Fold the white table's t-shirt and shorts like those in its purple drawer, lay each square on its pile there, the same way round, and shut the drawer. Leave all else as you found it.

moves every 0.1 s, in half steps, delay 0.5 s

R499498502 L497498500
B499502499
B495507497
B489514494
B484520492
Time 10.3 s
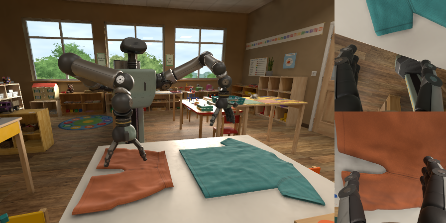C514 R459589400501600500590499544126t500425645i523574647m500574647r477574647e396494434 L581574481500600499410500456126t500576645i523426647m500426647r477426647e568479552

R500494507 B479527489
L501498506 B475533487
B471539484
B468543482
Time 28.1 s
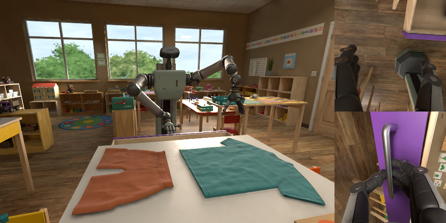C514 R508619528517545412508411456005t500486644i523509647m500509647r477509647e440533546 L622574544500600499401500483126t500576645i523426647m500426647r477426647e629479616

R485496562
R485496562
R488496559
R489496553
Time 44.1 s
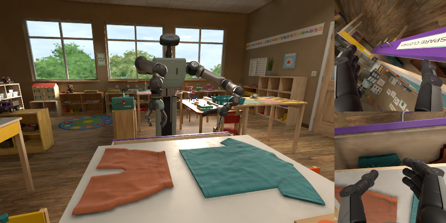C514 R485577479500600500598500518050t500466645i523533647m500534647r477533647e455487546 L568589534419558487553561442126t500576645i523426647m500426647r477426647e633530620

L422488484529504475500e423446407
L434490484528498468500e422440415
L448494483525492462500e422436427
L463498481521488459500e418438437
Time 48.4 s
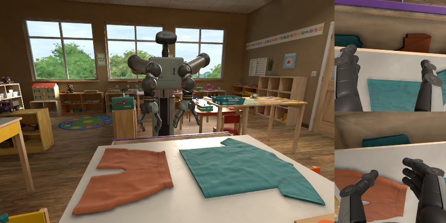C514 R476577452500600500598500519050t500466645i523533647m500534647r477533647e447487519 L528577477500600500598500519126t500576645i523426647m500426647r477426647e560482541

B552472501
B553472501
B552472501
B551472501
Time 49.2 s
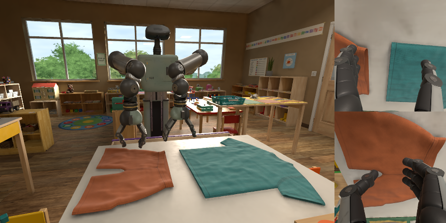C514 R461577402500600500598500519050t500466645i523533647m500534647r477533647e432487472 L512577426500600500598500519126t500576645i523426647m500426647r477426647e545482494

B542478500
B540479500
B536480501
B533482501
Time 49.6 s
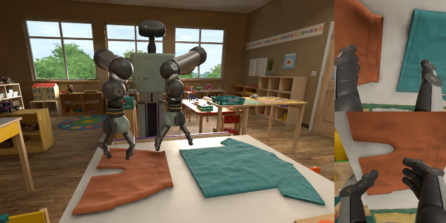C514 R455577381500600500598500519050t500466645i523533647m500534647r477533647e425487448 L506577406500600500598500519126t500576645i523426647m500426647r477426647e538482470

B529484500
B524487500
B520490500
B515492501
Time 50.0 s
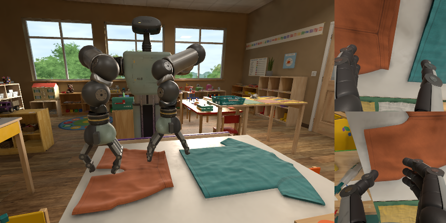C514 R448577360500600500598500520050t500466645i523533647m500534647r477533647e419487429 L500577385500600500598500519126t500576645i523426647m500426647r477426647e532482451

B510494500
B505497500
hold
hold
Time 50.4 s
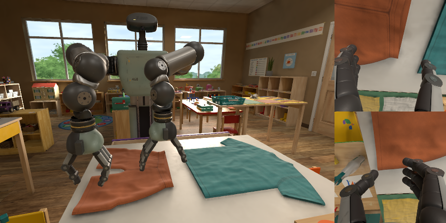C514 R445577350500600500598500520050t500466645i523533647m500534647r477533647e415487417 L497577375500600500598500519126t500576645i523426647m500426647r477426647e529482439

hold
hold
hold
hold
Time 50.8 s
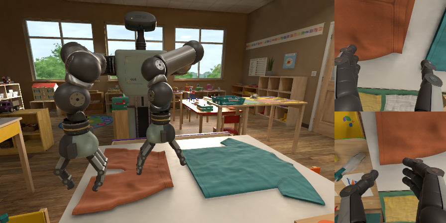C514 R444577347500600500598500520050t500466645i523533647m500534647r477533647e414487414 L496577372500600500598500519126t500576645i523426647m500426647r477426647e528482436

hold
hold
E500505
E500516
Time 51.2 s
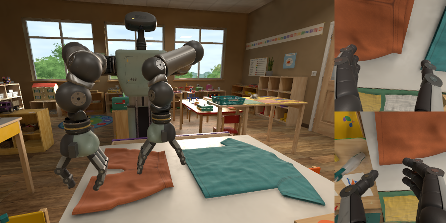C514 R444577347500600500598500520050t500466645i523533647m500534647r477533647e414487414 L496577372500600500598500519126t500576645i523426647m500426647r477426647e528482436

E500525
E500523
hold
hold
hold
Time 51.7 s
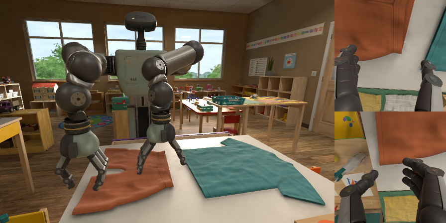C514 R444577347500600500598500520050t500466645i523533647m500534647r477533647e414487414 L496577372500600500598500519126t500576645i523426647m500426647r477426647e528482436

hold
hold
hold
R501502504 L500502502t500499500i500501500m500501500r500501500
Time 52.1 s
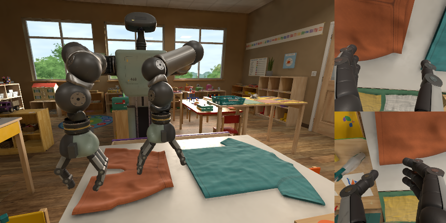C514 R444577347500600500598500520050t500466645i523533647m500534647r477533647e414487414 L496577372500600500598500519126t500576645i523426647m500426647r477426647e528482436

R501506504 L500506502t500495500i500505500m500505500r500505500
R501508506 L499508504t500492500i500508500m500508500r500508500
R499508506 L499508504t500490500i500510500m500510500r500510500
R499508506 L499508504t500490500i500510500m500510500r500510500
R501508506 L500508502t500491500i500510500m500510500r500510500
R501508506 L500508502t500493500i500511500m500511500r500511500
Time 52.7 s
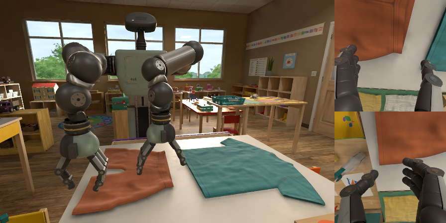C514 R445578347500600500598500520050t500466645i523533647m500534647r477533647e415488414 L496578372500600500598500520126t500574645i523428647m500428647r477428647e527483436

R501508504 L500508502t500494500i500511500m500511500r500511500
R501506504 L502508502t500494500i500511500m500511500r500511500
R501506506 L501508504t500493500i500511500m500511500r500511500
R501508506 L499506504t500492499i500511500m500511500r500511500
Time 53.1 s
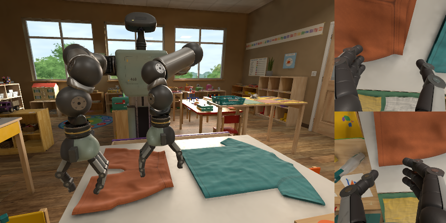C514 R445580347500600500598500520050t500466645i523533647m500534647r477533647e415489414 L495580372500600500598500520105t500563645i523440647m500440647r477440647e527484436

R501508506 L499506504t500491499i500512500m500512500r500512500
R501508506 L500508502t500491500i500511500m500511500r500511500
R499508506 L502508502t500490500i500505500m500505500r500505500
R499508506 L500508502500502500500t500490500i500504500m500504500r500504500
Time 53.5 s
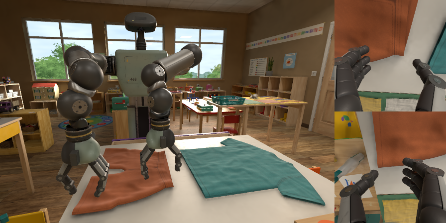C514 R445582347500600500598500520050t500466645i523533647m500534647r477533647e416491414 L495582371500600500598500519083t500555646i523455647m500455647r477455647e526486436

R501506504500502500500 L500508502t500490500
R501506504 L499508504t500495500i500501500m500501500r500501500
R501506506 L499508504t500494499i500505499m500505499r500505499
R500508508 L499508504t500499500i500501500m500501500r500501500
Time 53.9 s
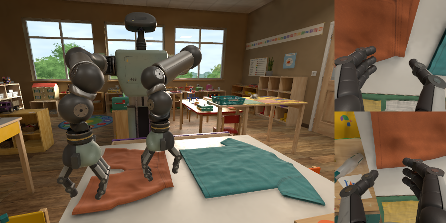C514 R445584347500600500598500520050t500466645i523533647m500534647r477533647e417492414 L495584371500600500598500519064t500547645i523465647m500465647r477465647e525487436

R499508506 L500506502t500496500
R499508506 L500506502498500500500
R501508506 L499508504i500499500m500499500r500499500
R501506506 L499508504
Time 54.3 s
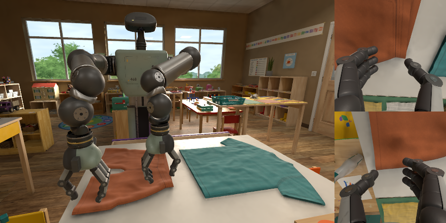C514 R446586347500600500598500519050t500466645i523533647m500534647r477533647e419494414 L495587371500600500598500519052t500538645i523468647m500468647r477468647e524489435

R501506506 L499506504
R499506506 L500506502
R499508506 L500508502
R499508506 L499508504
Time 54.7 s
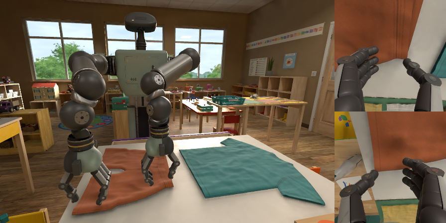C514 R446588347500600500598500519050t500466645i523533647m500534647r477533647e419495415 L495588371500600500598500519050t500536645i523468647m500468647r477468647e524490435

R501506506 L501508504
R500502508
hold
hold
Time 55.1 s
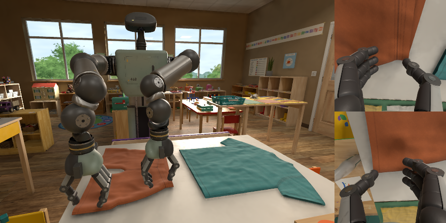C514 R446590347500600500598500519050t500466645i523533647m500534647r477533647e421497415 L494590371500600500598500519050t500535645i523467647m500467647r477467647e523491435

R499498506
hold
hold
hold
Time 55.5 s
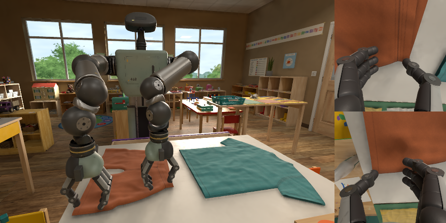C514 R446592347500600500598500519050t500466645i523533647m500534647r477533647e421498415 L494592371500600500598500519050t500535645i523467647m500467647r477467647e523492435

hold
R498496510
hold
R499496508
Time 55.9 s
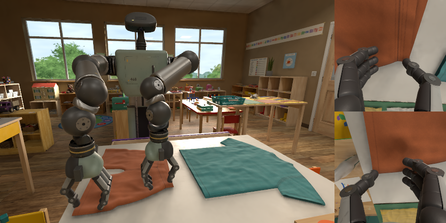C514 R446592347500600500598500519050t500466645i523533647m500534647r477533647e422498415 L494592371500600500598500519050t500535645i523467647m500467647r477467647e523492435

hold
hold
L501500504
R499502508 L499502504
R499504508 L499504504
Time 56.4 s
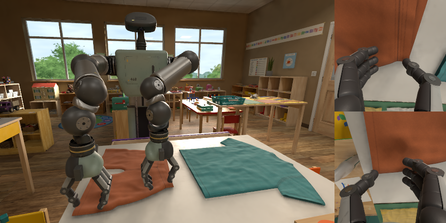C514 R446591347500600500598500519050t500466645i523533647m500534647r477533647e421498415 L494592371500600500598500519050t500535645i523467647m500467647r477467647e523492435

R499506508 L501506504
R499504506 L502506502
R499504506 L502504502
R499504506 L501504504
R499504508 L501504504
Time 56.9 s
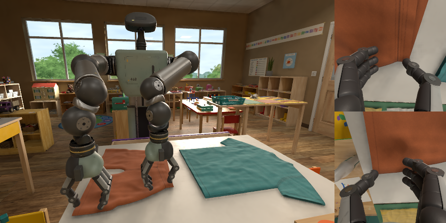C514 R446592347500600500598500519050t500466645i523533647m500534647r477533647e421498415 L494592371500600500598500519050t500535645i523467647m500467647r477467647e523493435

R499504508 L501504504
R499504508 L501504504
R499504508 L501506504
R499504508 L501504504
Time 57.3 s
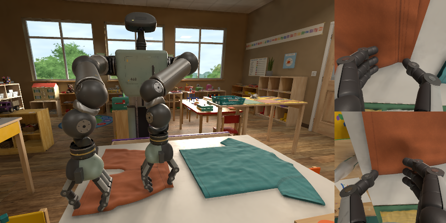C514 R446594347500600500598500519050t500466645i523533647m500534647r477533647e422499415 L494594370500600500598500519050t500535645i523467647m500467647r477467647e522494435

R499506506 L501504506
R499506506 L501506504
R499504506
R499504506
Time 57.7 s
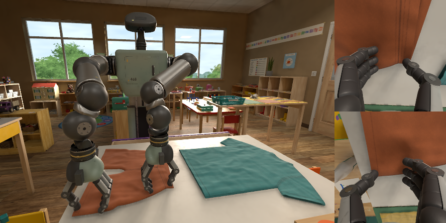C514 R446595347500600500598500519050t500466645i523533647m500534647r477533647e422500415 L494595370500600500598500519050t500535645i523467647m500467647r477467647e522495435

R499504506
Rm500499500
hold
hold
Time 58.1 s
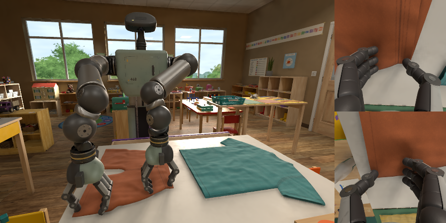C514 R446596347500600500598500519050t500466645i523533647m500533647r477533647e423502416 L494595370500600499598500519050t500535645i523467647m500467647r477467647e522495435

Rt500503500i500497500m500497500r500497500 L499504504
Rt500510498i500495499m500495499r500495499 Lt500490498i500505499m500505499r500505499
Rt500520495i500490498m500490498r500490498 Lt500481495i500510498m500510498r500510498
Rt500526492i500486497m500486497r500487497 Lt500474492i500514497m500514497r500514497
R497504506t500524491i500485497m500485497r500486497 Lt500475491i500515497m500515497r500515497
Rt500514495i500488498m500488498 L503502505t500485495r500512498
Rt500503501i500493500m500494500r500495500 Lt500496501i500507500m500508500r500506500
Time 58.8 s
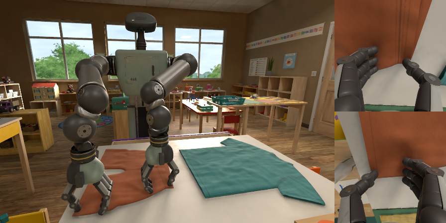C514 R446596347500600500598500519044t500469644i523531646m500531646r477530646e424502416 L494595370500600500598500519045t500532644i523469646m500469646r477468646e521495435

R497502507t500495504i500497501m500498501r500499501 L501500504t500504504i500502501m500503501r500502501
Rt500493505i500500502m500499502r500501502 L501502504t500507505i500500502m500501502r500500502
R497504506t500493504 Lt500506504
Rt500494503m500500501r500501501 Lt500505503r500499501
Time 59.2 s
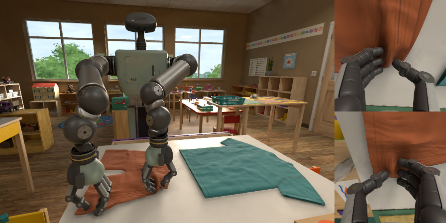C514 R446597347500600500598500519009t500492637i523519644m500519644r477517643e424502416 L494596370500600500598500519009t500508637i523482644m500482644r477482644e521495435

Rm500500501r500501501 L503506505t500505503r500499501
Rt500496502i500501501m500501501r500501501 Li500499501m500500501
Rt500494502i500504501m500503501r500503501 L501506504t500507502i500496501m500497501r500496501
Rt500491502i500506501m500505501r500505501 Lt500510502i500494501m500495501r500494501
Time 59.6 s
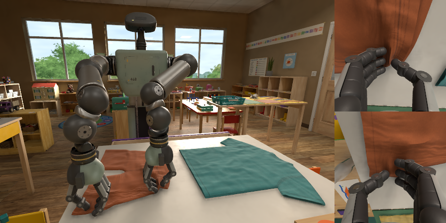C514 R446597347501600500598499519013t500487642i523517645m500518645r477517645e424502416 L494596370500600499598501519012t500512641i523484645m500483645r477484645e522495435

Rt500490501i500507501m500506501r500506500 L501506504t500511502i500493501m500494501r500493501
Rt500490502i500507502m500507502 Lt500511502i500493501m500494501r500494500
R499504508t500490502i500507502m500507502r500503500 Lt500511502i500494501m500494501r500495500
Rt500490502i500508502m500508502 L499504504t500510502i500494501r500495500
R499506506t500491502 Lt500510502m500495501r500498500
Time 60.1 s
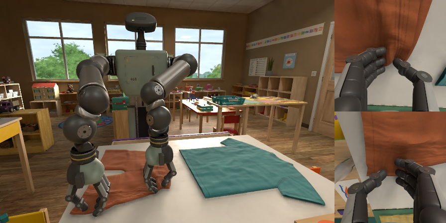C514 R446597347500600500598500519018t500483643i523518645m500518645r477519646e424503416 L494595370500600499598500519017t500516643i523482646m500481646r477481646e521495435

R501506506t500500501i500501501m500501501r500497500 Lt500501502i500501501m500501501r500503501
Rt500506499i500497500m500498500 Lt500493498i500504499m500504499r500504499
Rt500516495i500492499m500493499r500492498 Lt500483494i500509498m500509498r500509498
R500504508t500524490i500488496m500488496r500488496 Lt500475490i500514496m500514496r500513496
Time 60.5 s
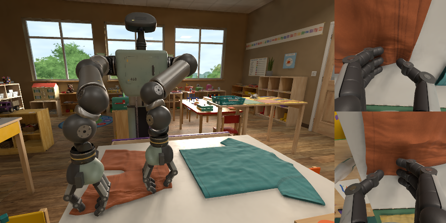C514 R446596347500600500598500519027t500476644i523521646m500521646r477524646e424502416 L494595370500600500598500519028t500523644i523477646m500477646r477476646e521495435

Rt500523490i500487496m500487496r500487496 Lt500478490i500512496m500513496r500512496
R495504505t500516493i500489497m500488497r500490497 Lt500484493i500510497m500512496r500510497
Rt500505499i500495499m500493499r500495499 Lt500494499i500506499m500508498r500505499
Rt500498503i500500501m500496500r500500501 L503502505t500501503i500502501m500505500r500500502
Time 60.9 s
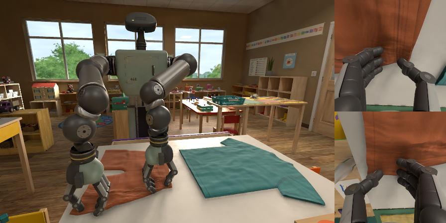C514 R446597347500600500598500519022t500480644i523519646m500520646r477521646e424502416 L494595371500600500598500519022t500519643i523480646m500480646r477479646e521495435

R499504506t500494505i500503503m500497501r500503503 Lt500505504i500499502m500503501r500497503
Rt500493505m500498501r500504503 Lt500506505
Rt500493504i500503502m500500501 L501506504t500507504i500499501r500497501
Rt500494503i500503502m500500501 Lt500506503i500499501m500502500r500498501
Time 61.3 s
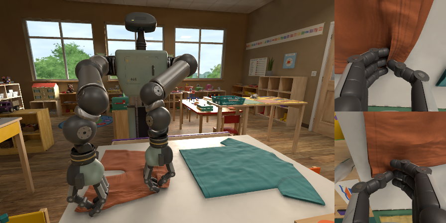C514 R446597347500600500598500519000t500498636i523507642m500512644r477508642e424502416 L494596370500600500598500519000t500503637i523490643m500486644r477491642e521495435

Rr500501501 Li500498501m500501501r500498501
Rt500495502i500504502m500502502r500502501 Lt500505502m500499501r500498501
Rt500494503m500504502r500502501 Lt500504503i500499502m500500501r500500501
Rt500501501i500501501m500501501r500499500 L503504505t500501501i500499501
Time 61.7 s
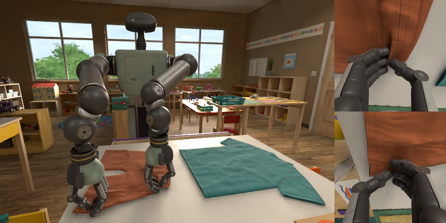C514 R446597347500600500598500519000t500492641i523508644m500510645r477511645e425503416 L494596370499600499598501519002t500507641i523489645m500487645r477489645e521495435

Rt500508497i500498499m500498499r500495498 Lt500493497i500503499m500504499r500504499
Rt500511495i500495498m500495498r500492497 L501506504t500485493i500508497m500509497r500509497
R499504508t500517491i500492497m500491497r500489496 Lt500480489i500511495m500512495r500512495
Rt500516491i500491497m500490497r500490496 Li500510496m500512496r500510496
Rm500489497 Lt500484492m500513496
R499504506t500513493i500495498m500488496r500495498 Lt500486492r500503499
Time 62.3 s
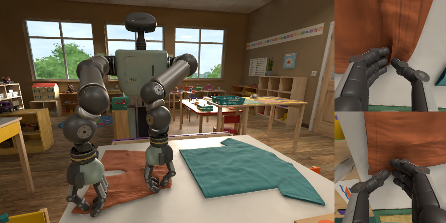C514 R446597347500600500598500519002t500491643i523509645m500511645r477512646e425503416 L494595370500600499598501519005t500510643i523489645m500487646r477488646e522495435

R499506506i500497499m500487496r500497500 Lt500486492m500515495
Li500503500m500516495r500502500
Rt500512493i500498500m500486496 Lt500487492i500504499
Rr500499500 Lm500517494
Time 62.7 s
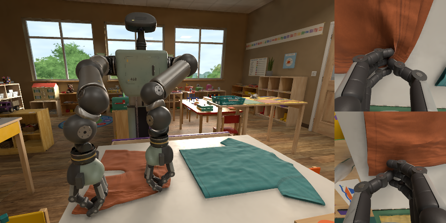C514 R446597347500600500598500519000t500500639i523499641m500511645r477500641e424502416 L494595371500600499598501519000t500502640i523499642m500486646r477499641e522495435

Rm500485495 Lt500487493r500501500
Rt500513492i500499500r500499499 Li500504499m500517494r500501500
Ri500499500
Rm500484495r500499500 Lt500488493m500519493r500502499
R499504508 L499504504i500503499
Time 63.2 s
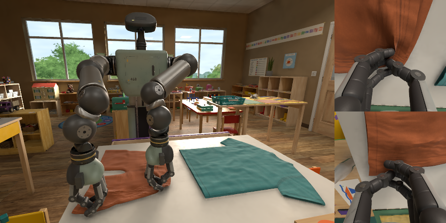C514 R446597347500600500598500519000t500501639i523496641m500511645r477498641e425503416 L494595371500600499598501519000t500498638i523500642m500486646r477501641e522495435

R499498508i500499500 L499500504
R500492510t500513492r500499500 L499492506t500488493r500501500
R500486510i500499500m500483494 L499484506i500503499m500519493
R498486510 L501486506r500501500
Ri500499500m500482493r500499500 L501492506t500489493i500502499m500520492r500502500
Rt500513493 Li500502499
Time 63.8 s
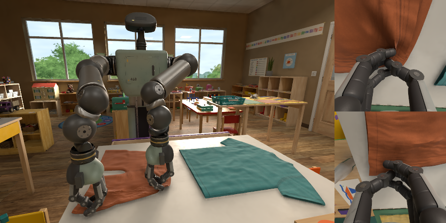C514 R446596347500600500598500519000t500502639i523495641m500512646r477496641e423502416 L494595371500600500598500519000t500496638i523502642m500486647r477503641e522495435

Ri500499500m500481493r500499500 Lt500488492m500520492
R499496506t500512492m500482493 Lm500518493
R499490508500506500500t500506495i500504501m500486494r500504501 L501492506500494500500t500494496i500496502m500515494r500495502
R497480514500516500500t500483504i500523506m500505499r500522506 L502482509500484500500t500516504i500477506m500497498r500477506
